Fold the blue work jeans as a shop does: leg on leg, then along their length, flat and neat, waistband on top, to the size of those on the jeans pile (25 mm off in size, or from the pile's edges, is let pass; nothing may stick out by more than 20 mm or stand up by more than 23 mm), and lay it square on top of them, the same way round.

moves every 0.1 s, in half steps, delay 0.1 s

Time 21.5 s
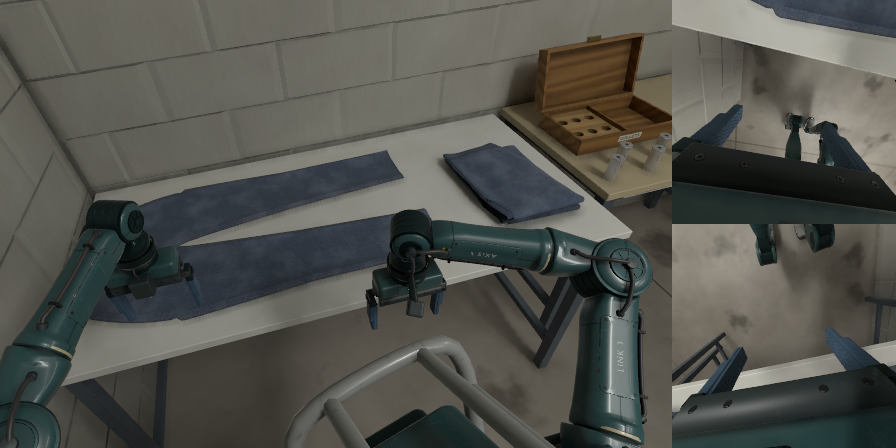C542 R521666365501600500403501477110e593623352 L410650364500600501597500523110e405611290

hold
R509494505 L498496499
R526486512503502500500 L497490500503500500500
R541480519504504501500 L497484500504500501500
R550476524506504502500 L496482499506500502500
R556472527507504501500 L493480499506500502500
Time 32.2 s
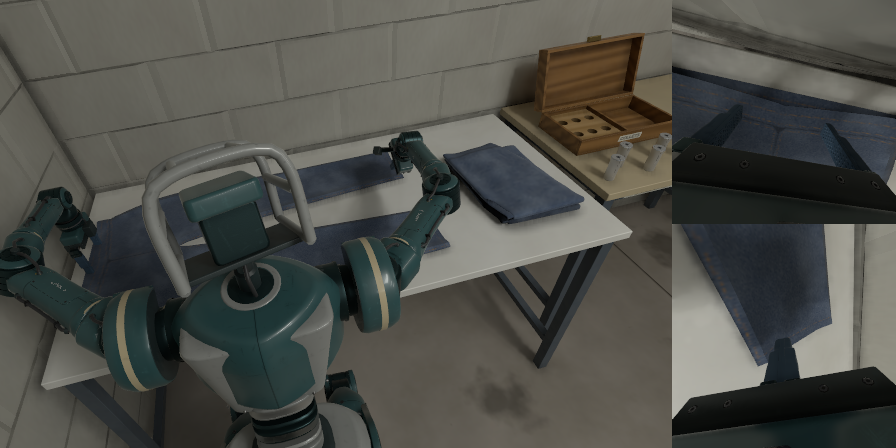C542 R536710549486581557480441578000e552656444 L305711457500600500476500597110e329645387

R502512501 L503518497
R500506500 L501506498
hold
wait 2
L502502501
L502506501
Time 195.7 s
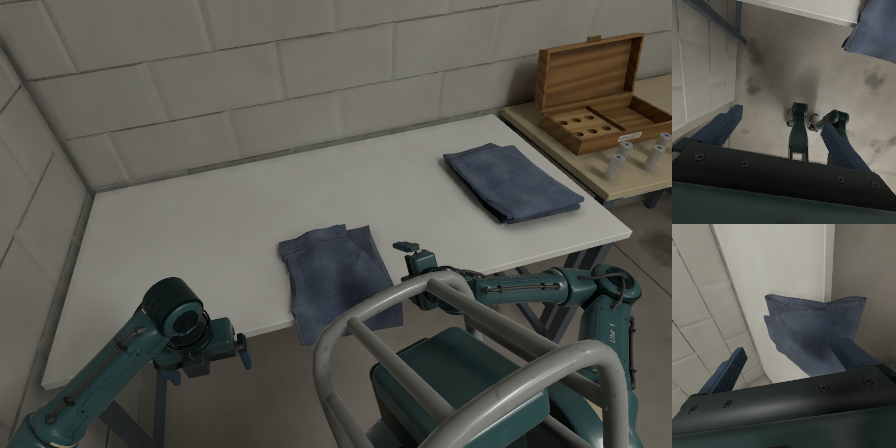C542 R525680406469557577521582448110e616662371 L434662339496599511598502520110e389638285

R500508494503500503500 L503506527505518510500
R500510494505500504500 L504508529505520510500
R500512494506500502500 L505508531505522510500
R500512494504500501500 L504508532507522511500
R498510493504500501500 L505510534507522511500
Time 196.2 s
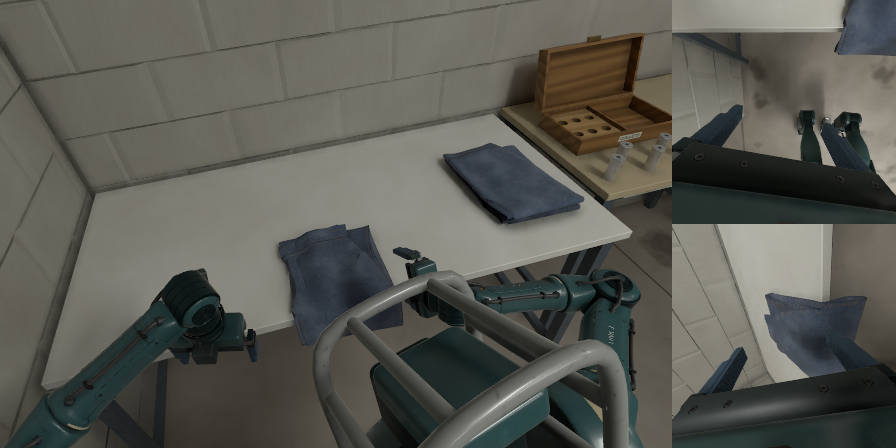C542 R525683405468552579519585451110e616664370 L436664347489598516599510503110e390637290

R498512493506500502500 L505510534507522511500
R497514495506500502500 L507510535507524511500
R497514495506500502500 L510512535508526512500
R498514493506500502500 L510514535508528512500
R498514493507500504500 L510514535507528514500e504492514
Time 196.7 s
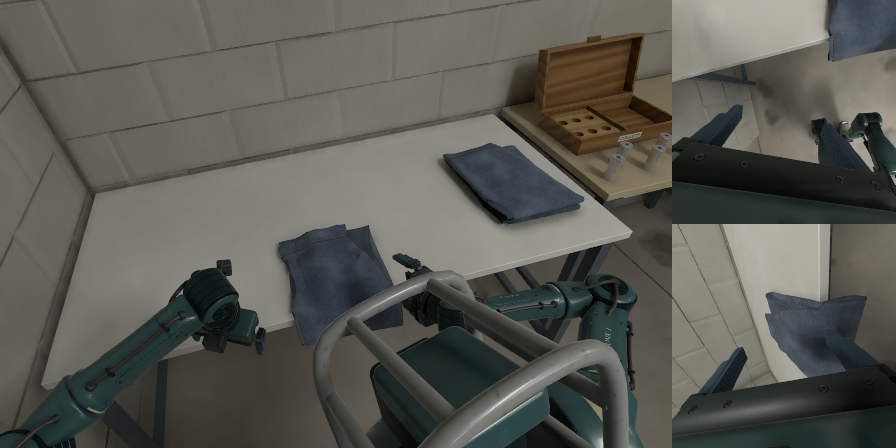C542 R524686403467548581518588455110e616668370 L437667356483595525596521482110e392636296

R498516493507500504500 L511516533507528514500e505494515
R498516493506500502500 L513516534510528513500
R497516495506500502500 L513518534510528513500
R497516495509500502500 L514518533508530515500
R498516493509500502500 L515520531508530515500
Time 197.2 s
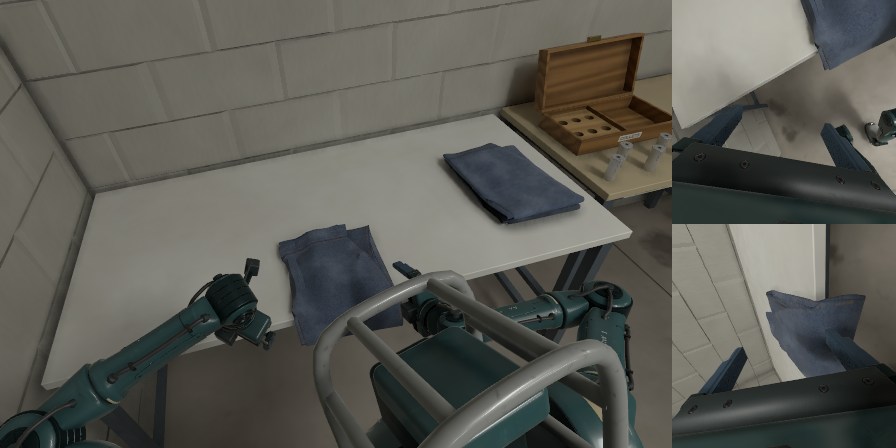C542 R524690401466542584515591461110e616672369 L440671366480591537585536460110e393636301

R498516493507500504500 L515520531508530515500
R498518493507500504500 L517520530508532515500
R498518493507500504500 L518520528508532515500
R497518495507500504500 L518522526510532513500
R497518495507500504500 L520524525510532513500
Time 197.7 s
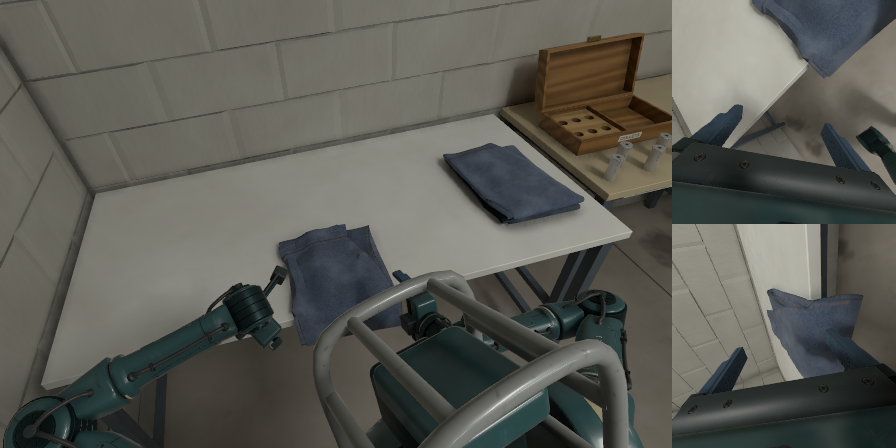C542 R523695399465534587513594468110e616677368 L445677374479584550564550441110e394638306

R495518493507500501500 L520524523508532515500
R497518495507500501500 L521524521508532515500
R497518495507500504500 L523524520508532515500e501508508
R495518496507500504500 L523524517508532515500e500506506
R495520496506500502500 L525524514508532515500e500508506
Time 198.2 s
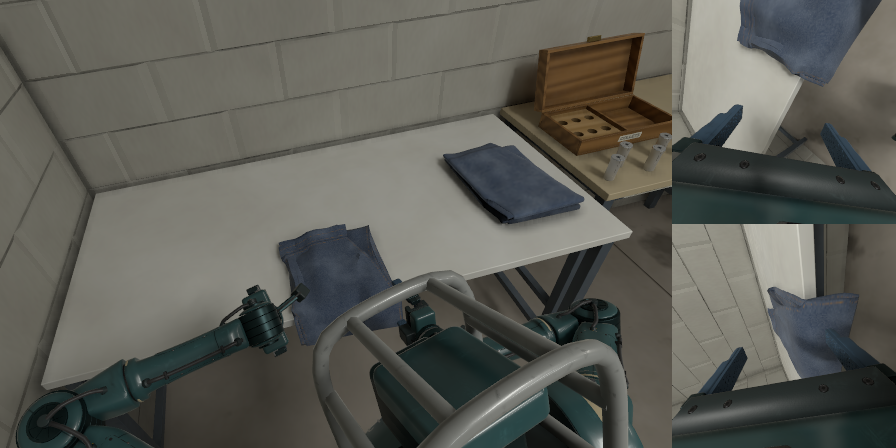C542 R522700398464527589510596475110e615682367 L450683380484577562536562431110e395641308

R497518495506500502500 L525526511508532515500e500512506
R497518495506500502500 L525526511512528513500
R497518495507500504500 L525526508515520510500
R495518496507500504500 L526528506519510508500
R495518496506500502500 L526528506523504504500
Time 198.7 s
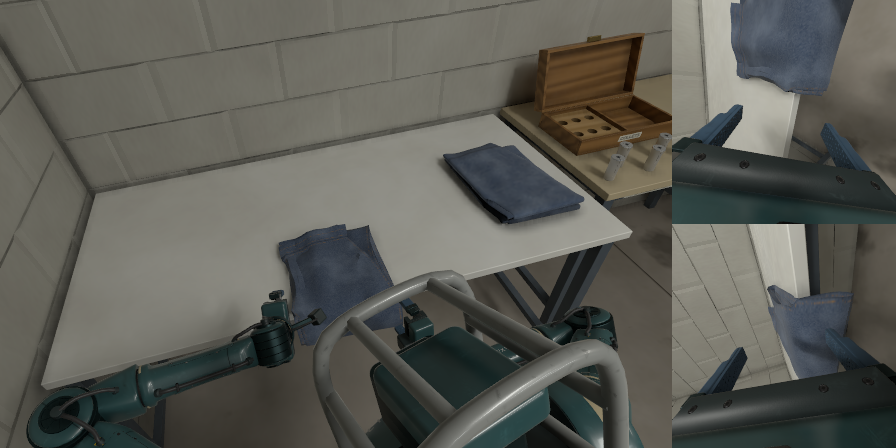C542 R521705396464521591508598481110e614686365 L457690384492569572509572432110e395644310

R495518496506500502500 L527528505526502501500
R497518495506500502500e491510498 L527528505526500501500
R497518495506500502500e491510498 L529530506524500502500
R495518496506500502500e491512498 L529530506524500502500
R495518496506500502500 L527530505524498502500
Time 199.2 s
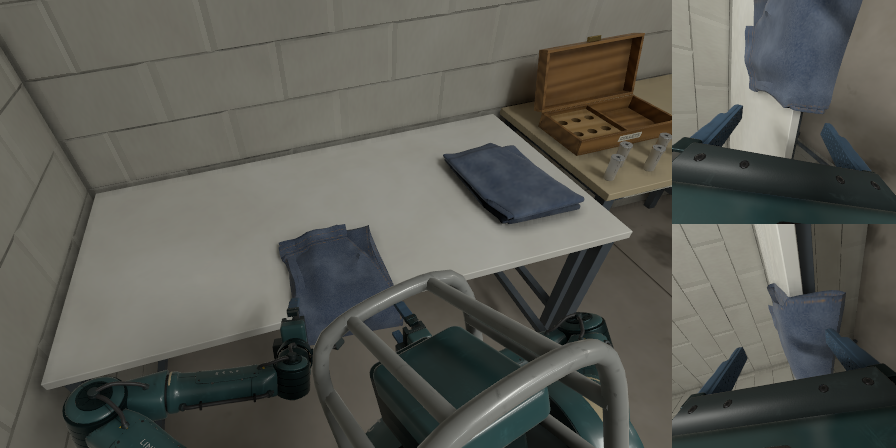C542 R520709395463515592505599487110e612690364 L464698385492551586505586449110e399654319

R497516497506500502500 L527530505524498502500
R497516497506500502500 L529530503523500501500
R495516496506500502500 L527532502521500503500
R495514496504500501500 L527530502520500501500e533542529
R497514497504500501500 L527530502520500501500e535540527
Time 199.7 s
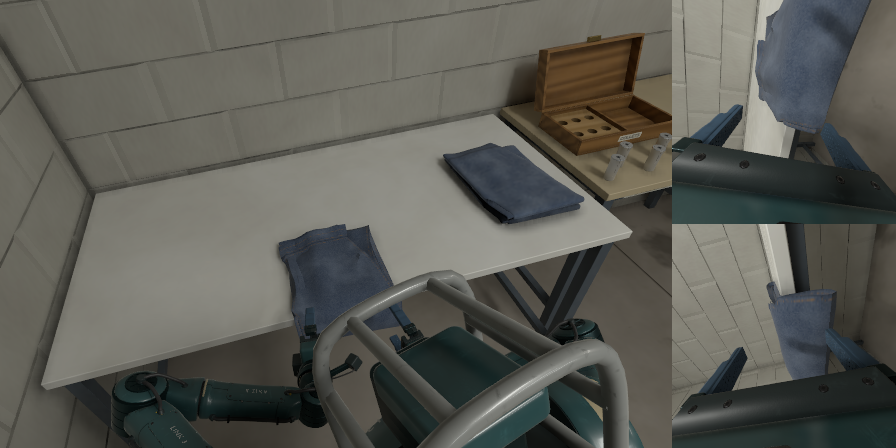C542 R519714394463508592503600492110e610694363 L472707386490531594503595469110e406667328

R497514497504500501500 L526528501519500503500e533540523
R497516497504500501500 L525528498519500503500e533540520
R497512497506500502500 L525526498517500502500e532542515
R498512499 L524526497516500500500e526548504
R497512497503500503500 L521524497514500502500e521552494
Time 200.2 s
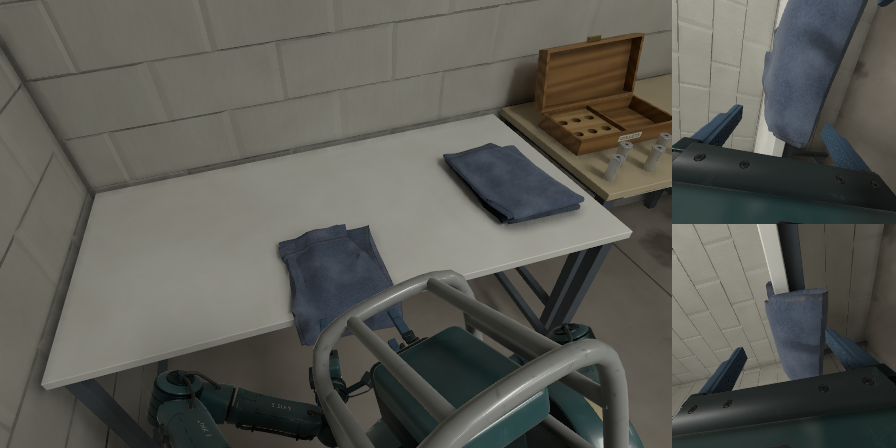C542 R518718393463504593502600497110e608696362 L479714386490514599501599486110e415678334

R496512499503500503500 L521522497514500502500e519554487
R497510500 L520522498514500502500e519550487
R498508499503500500500 L518520497511500502500e518538492
L510510498507500501500e510520495
hold
